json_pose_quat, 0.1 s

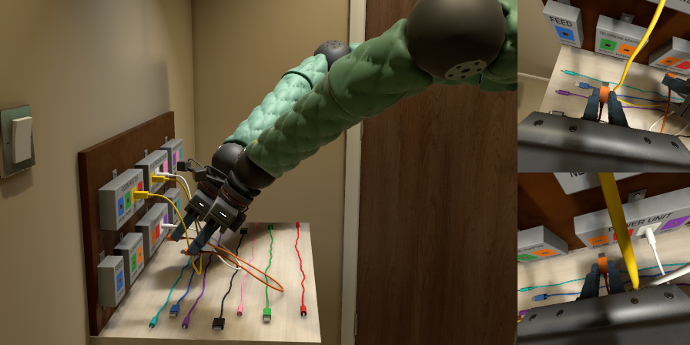R 994 17 901, 60 -1 -80, -1 -100 0, 16. L 930 168 922, 60 -1 -80, -2 -100 0, 16. Base. Camera 759 1258 1300, 4 -98 -20, -100 -4 0
{"right": {"position": [0.994, 0.017, 0.901], "rotation": [0.004, 0.948, -0.006, 0.318], "gripper": 0.016}, "left": {"position": [0.930, 0.168, 0.922], "rotation": [0.004, 0.948, -0.007, 0.317], "gripper": 0.016}, "base": [0.000, 0.000, 0.000]}

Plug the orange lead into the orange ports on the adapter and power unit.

{"right": {"position": [1.005, 0.017, 0.901], "gripper": 0.000}, "left": {"gripper": 0.000}}
